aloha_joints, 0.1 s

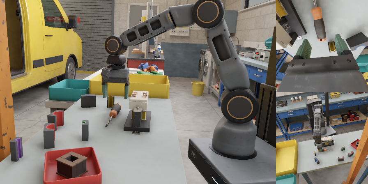R joints 27 17 99 0 64 -102, 455 -200 73, 0 1 -100, 96 -26 0, 72. Torso joints 375. Base. Camera 535 723 298, -17 -96 -22, -98 17 4
[0.471, 0.296, 1.732, 0.006, 1.117, -1.778, 0.76, 0.375, 0.000, 0.000, 0.000]

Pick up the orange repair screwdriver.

[0.474, 0.304, 1.756, 0.006, 1.086, -1.773, 0.59, 0.375, 0.000, 0.000, 0.000]
